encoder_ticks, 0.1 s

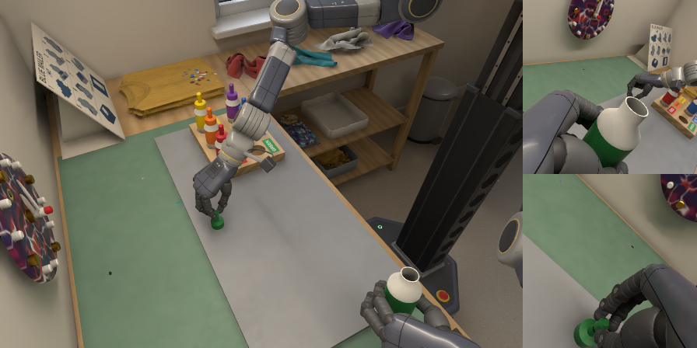R joints 23 78 -108 60 55 -35 52, 672 -108 62, 7 3 -100, 98 17 7, 3, tips 15 36 124, 25 56 126, 6 52 124, -10 43 56, -22 42 51. L joints 34 58 3 43 67 -115 -17, 533 295 240, -42 -76 -50, -88 48 0, 19, tips 15 -28 124, 23 -60 125, 6 -64 125, -10 -43 56, -22 -41 51. Torso joints 630. Base. Camera 805 423 731, -31 -63 -71, -89 45 -1
2307,2933,814,2730,2676,1648,2634,3,15,36,124,25,56,126,6,52,124,-10,43,56,-22,42,51,2430,2707,2079,2543,2810,735,1849,19,15,-28,124,23,-60,125,6,-64,125,-10,-43,56,-22,-41,51,630,0,0,2048

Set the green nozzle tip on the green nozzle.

2304,2928,813,2721,2677,1651,2631,0,20,58,116,20,40,120,6,47,122,-10,43,56,-22,42,51,2429,2707,2079,2541,2809,735,1849,4,17,-37,122,23,-55,124,6,-59,123,-11,-43,56,-21,-41,51,630,0,0,2048
